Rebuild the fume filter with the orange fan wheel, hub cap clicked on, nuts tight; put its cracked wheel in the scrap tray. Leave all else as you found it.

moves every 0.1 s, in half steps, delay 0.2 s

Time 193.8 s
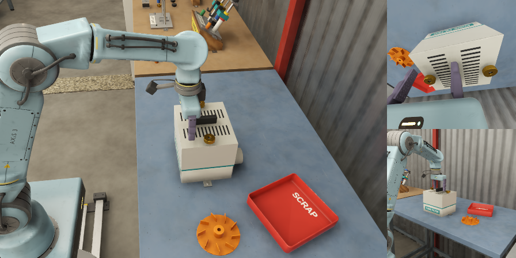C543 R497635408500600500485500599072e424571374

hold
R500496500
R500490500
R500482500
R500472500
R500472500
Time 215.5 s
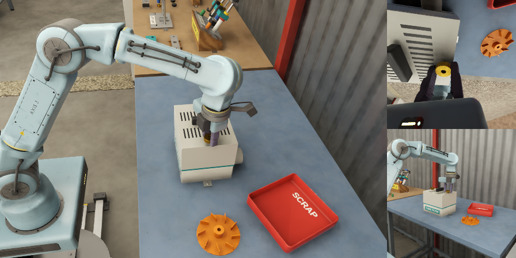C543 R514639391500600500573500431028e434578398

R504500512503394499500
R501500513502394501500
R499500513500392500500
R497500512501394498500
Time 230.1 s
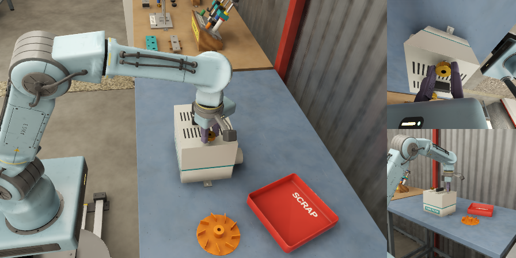C543 R510638390500600500440500420029e431575373

R499500502
hold
R499492502
R499482502
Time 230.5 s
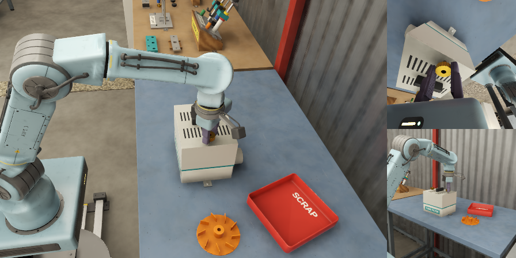C543 R510638390500600500443500418029e431575373

R499464502
R500444500500502500500
R501434503500522500500
R502434508500554500500
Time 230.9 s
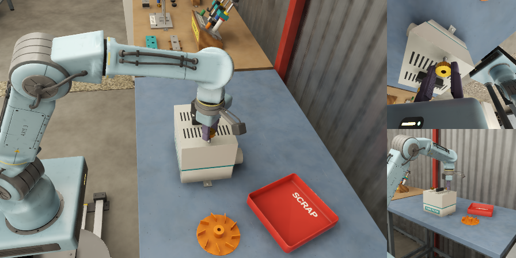C543 R510630390500600500443500418029e430575374

R509444515499580502500
R516456523499596502500
R525478531499598502500
R529498533500598500500
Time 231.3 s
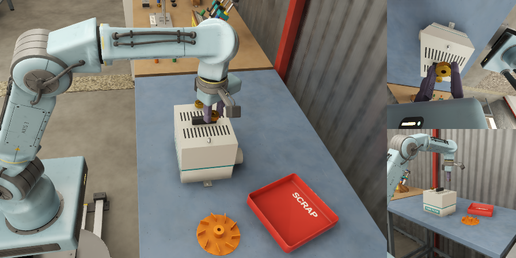C543 R511618393500600500412500452029e432576378

R526520529500594500500
R519534522500588500500e518512512
R515542517500588500500
R513544513499588502500
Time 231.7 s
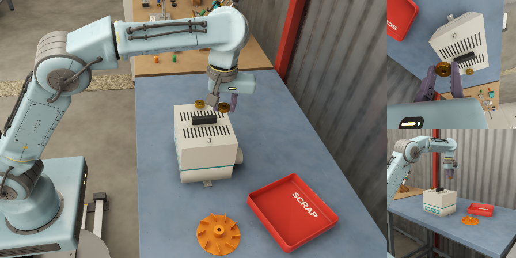C543 R516619399500600500403500523029e438579383

R511542512499588502500
R511546509498584499500
R510550507498578499500
R507548504500554500500
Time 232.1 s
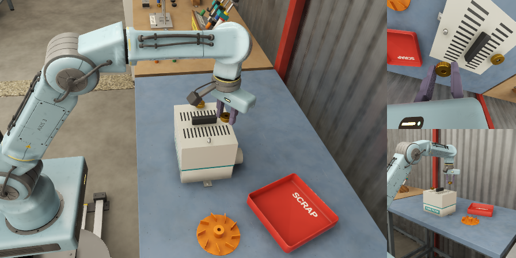C543 R519629402500600500438499578029e440581386

R503542502500524500500
R500530500500508500500
R499518502500502500510
R500506500500500500509
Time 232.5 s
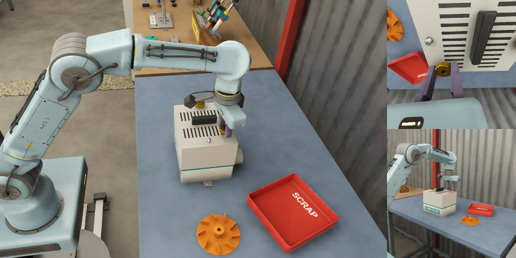C543 R521639403500600500467500594029e441582388

hold
hold
hold
R500498500
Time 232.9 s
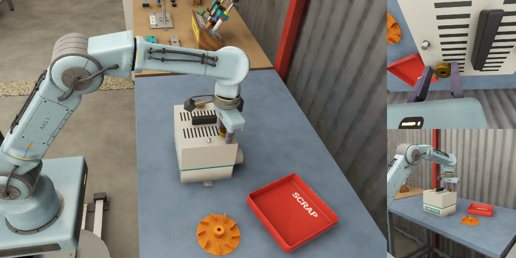C543 R521641403500600500467500594038e441582388

hold
hold
hold
R498486503500500500504
R497468508500502500500
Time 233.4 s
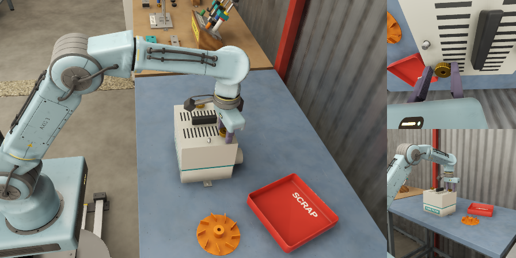C543 R521640403500600500467500594038e441582388

R499444509500508500500
R501428506500520500500
R506428506500552500500
R511438509499586502500
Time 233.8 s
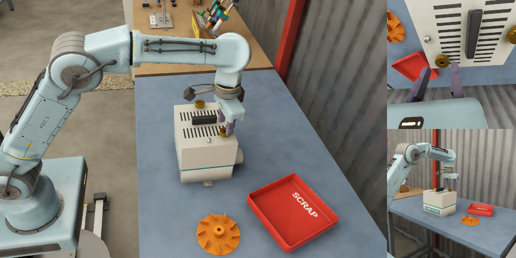C543 R520629405500600500474500597042e440581389

R510452514499604502500
R506462516499608502500
R499474521500604500500
R496486524500604500500
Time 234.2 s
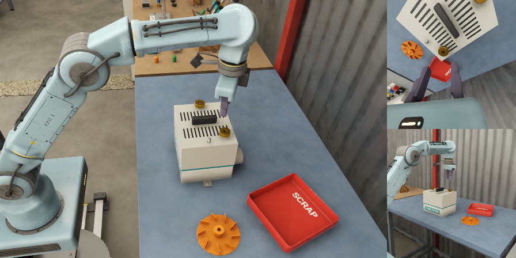C543 R522617407500600500545500589042e444584394

R492496523500598500500
R491508521499594502500
R487512520499592502500
R484514518500588500500
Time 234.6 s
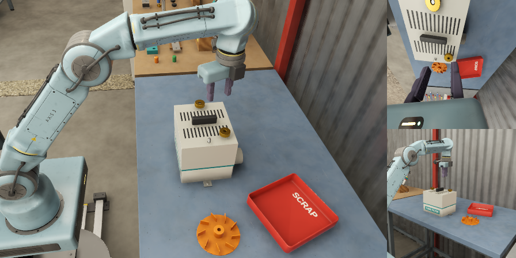C543 R521616412500600500594500533042e443585400

R484516514500586500500
R481518514500588500500
R477520516500590500500
R474520519500594500500
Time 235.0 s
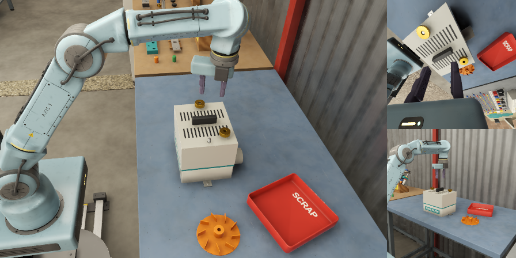C543 R517620416500600500594500467042e438582404

R474520519500594500500
R473522520500592500500
R470528524500588500500e468488520
R471532526500580500500e471488519
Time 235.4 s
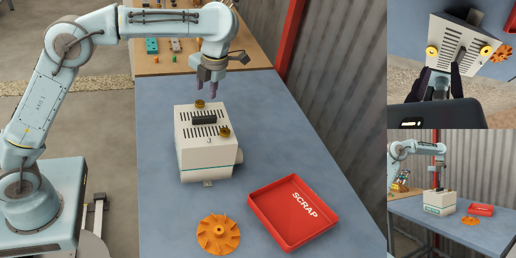C543 R510626421500600500542500409042e431579410

R479528522500554500500
R487526516500526500500
hold
R499504502500502500500
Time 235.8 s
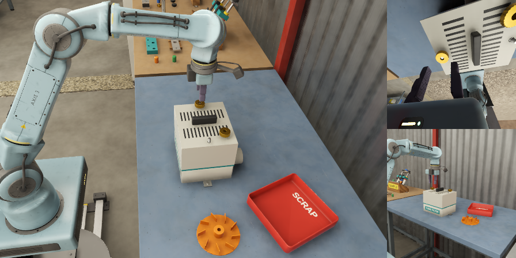C543 R506631425500600500510500400042e426578413

hold
hold
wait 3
R501508498
R501518498
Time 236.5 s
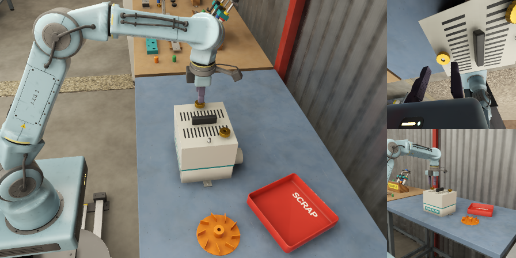C543 R506632425500600500509500400042e426578414

R501528498
R500534500
R500530500
R502518501
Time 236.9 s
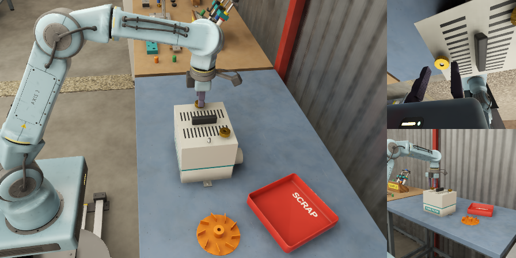C543 R506637425500600500509500400042e426578414

R500508504
R499502509
hold
hold
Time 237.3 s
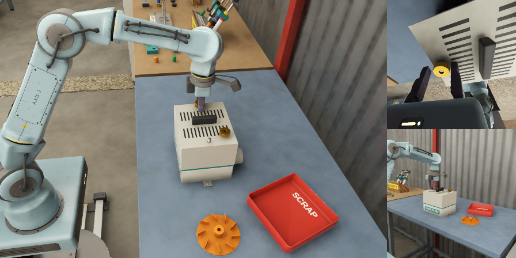C543 R506640426500600500509500400042e426579415

R500500500500500500460
R500500500500500500460
R500500500500500500460
R500500500500500500466
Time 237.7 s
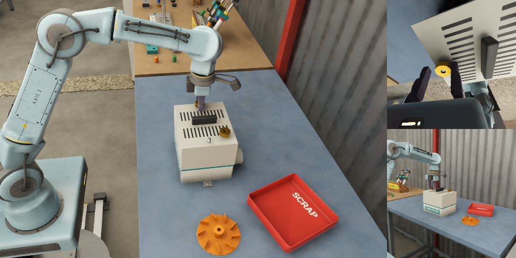C543 R506640426500600500509500400030e426579415

hold
hold
hold
hold
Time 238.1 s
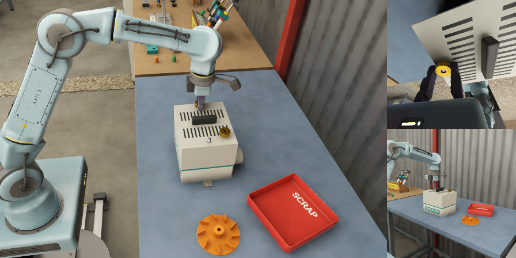C543 R506640426500600500509500400029e426579415

R503500499500482500500
R504500500500462500500
R506500502500440500500
R508500503500424500500
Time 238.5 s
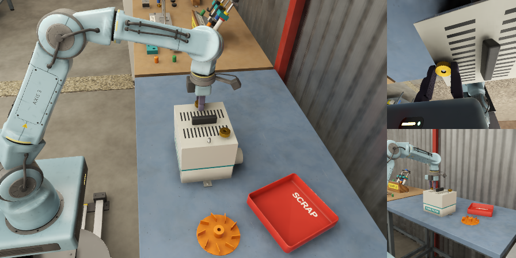C543 R507640426500600500528500404028e427579414

R508500505500408500500
R509500508500396500500
R506500509500394500500
R505500510501392498500
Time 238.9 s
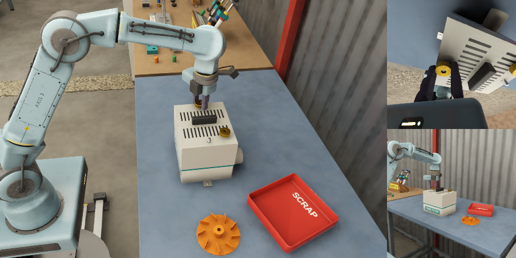C543 R509640428500600500578500438028e430579411

R502500511501394498500
R500500512500392500500
R498500511502394501500
R495500508502394501500
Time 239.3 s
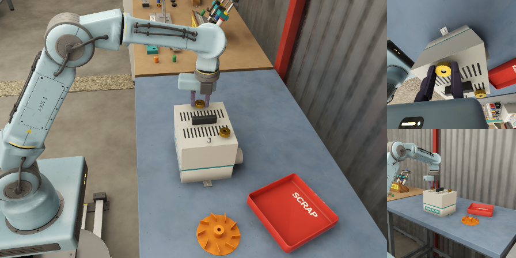C543 R509640431500600500597500525028e432579408

R493500507500394500500
R491500506501392498500
R491500503502394501500
R489500502502394501500
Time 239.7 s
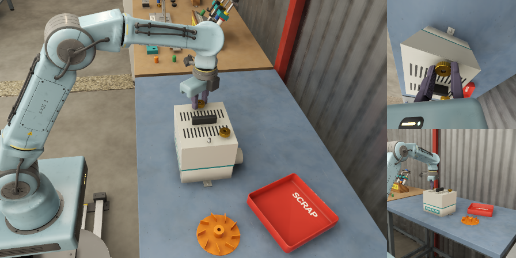C543 R507640433500600499548501588028e432578404

R488500500503394499500
R488500497503394499500
R489500495503392499500
R491500492503394499500
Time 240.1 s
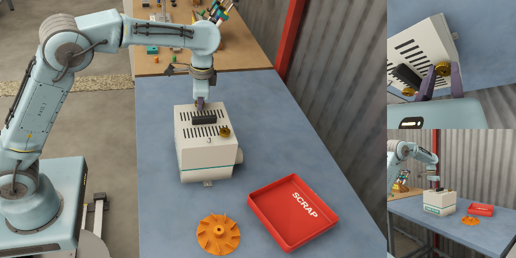C543 R505640433500600499469501595028e432577400

R492500490502396501500
R493500488502400501500
R496500488502398501500
R497500486502398501500
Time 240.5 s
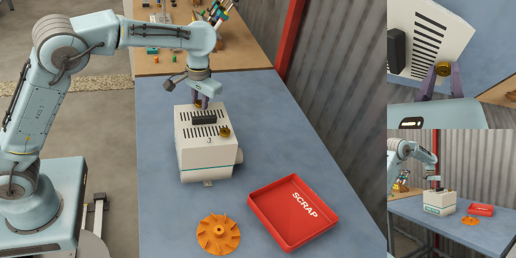C543 R503640431501600499411501545028e431576395

R500500486503398502500
R503500485502396501500
R504500486501400503500
R508500488501400503500
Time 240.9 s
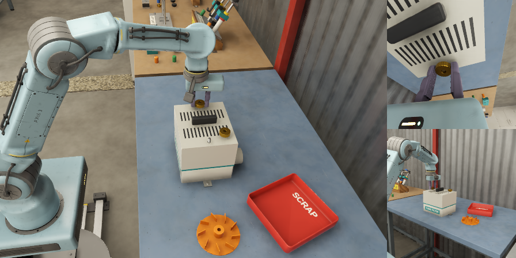C543 R503640428500600500405500468028e432576390

R509500489500400500500
R511500490500396500500
R510500492500408500510
R506500494500446500500
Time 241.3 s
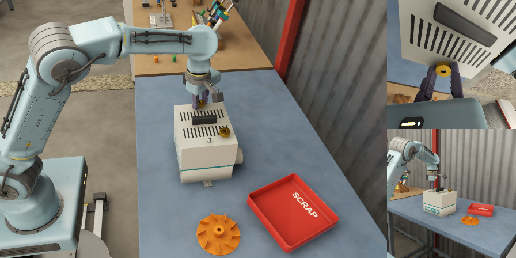C543 R504640426500600500453500411028e434577386

hold
hold
hold
hold
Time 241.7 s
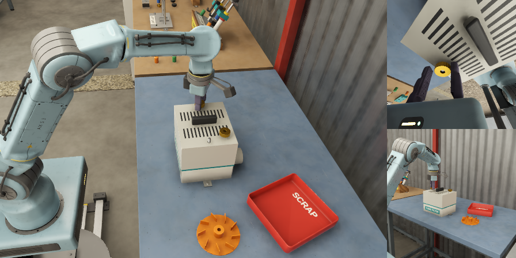C543 R505640426500600500468500405039e435577385

R493500503499544502500
R487500506499586502500
R485500509500598500500
R489500510500598500500
R492500512500598500500
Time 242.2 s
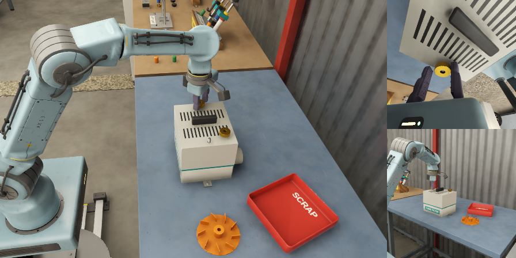C543 R503640427500600500432500427039e433576388

R496500514500600500500
R497500515500600500500
R502500516497602501500
R502500516497604501500
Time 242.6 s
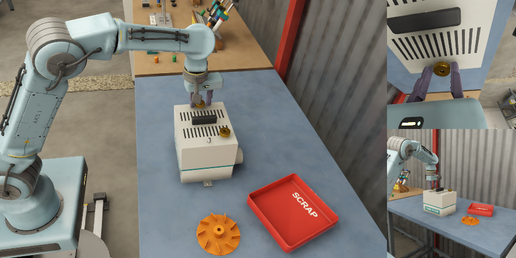C543 R502640430500600501400500503039e431575392

R506502513500602500500
R510500511500600500500
R512500510500602500500
R513500509500606500500
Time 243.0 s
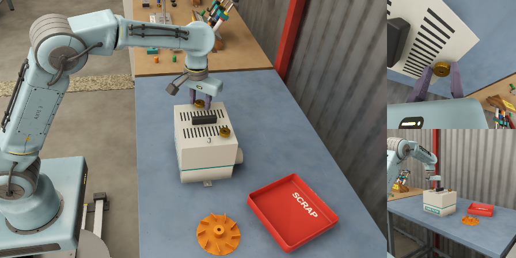C543 R502640432500600500425500566039e431576397

R516500505499606502500
R517500504499606502500
R517502499500606500500
R516500494498610499500e507508512
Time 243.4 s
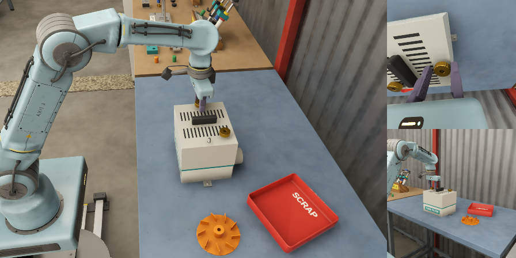C543 R506640434500600500505500600039e432578402

R514500493499610502500
R512500489500612500500
R510500488500614500500
R507500485500612500500
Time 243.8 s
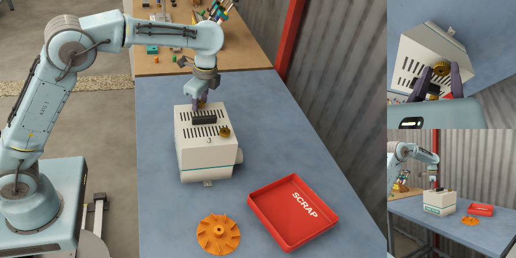C543 R509640432500600500578500562039e433579405

R504500483499612502500
R499500483500610500500
R499500483500608500500
R494500484500606500500
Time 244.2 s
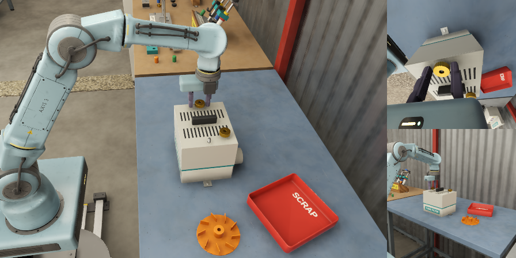C543 R510640429499600500600501492039e432580409

R490500489500606500500
R488498492500592500461
R493500496500546500500
R498500499500514500500
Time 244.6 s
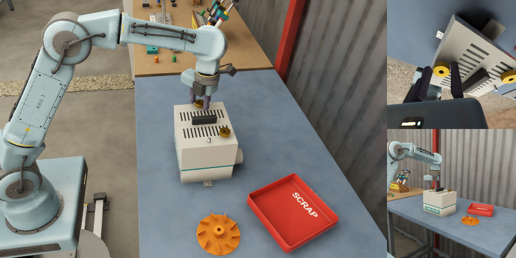C543 R508640426500600500559500419038e429579412

hold
hold
hold
R506500499498482499500
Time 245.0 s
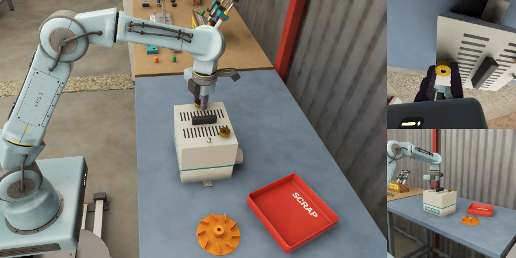C543 R508640427500600501553501415029e428579412

R507500504498440499500
R509500508500406500500
R507500512500394500500
R506500513500390500500
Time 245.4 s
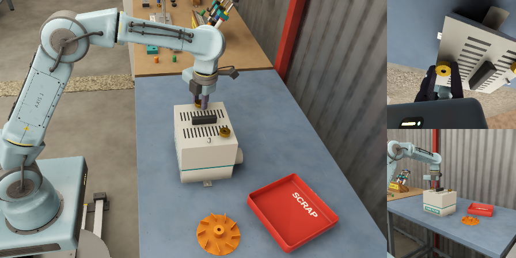C543 R509640427500600500576501434028e430579410

R501500513501392498500
R499500513501394498500
R497500512501394498500
R495500511501392498500
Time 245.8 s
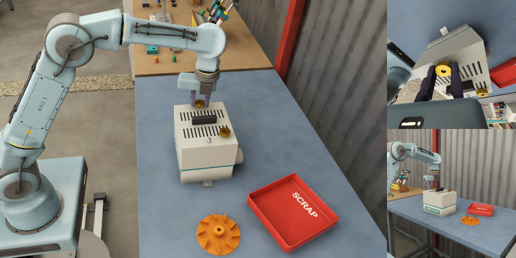C543 R509640430499600500599501511028e432579407

R492500509503394499500
R490500508503396499500
R488500507503392499500
R488500504503394499500
